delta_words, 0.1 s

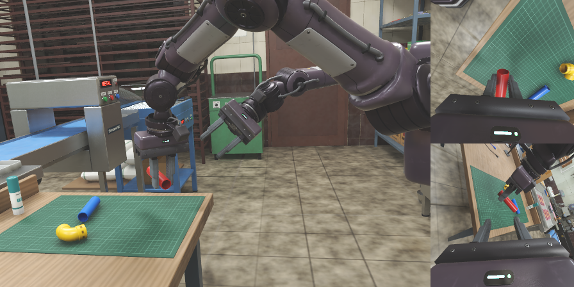R -19 201 866, -76 49 -43, -62 -74 26, 50. L -137 257 771, -10 98 15, -87 -1 -49, 24. Camera 340, -1 22 97, 100 6 0

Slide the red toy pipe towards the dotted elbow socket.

R right 0 tipaway 0 L right 6 up 4 away 3 tipaway 1 cw 9 tipleft 1 close 23
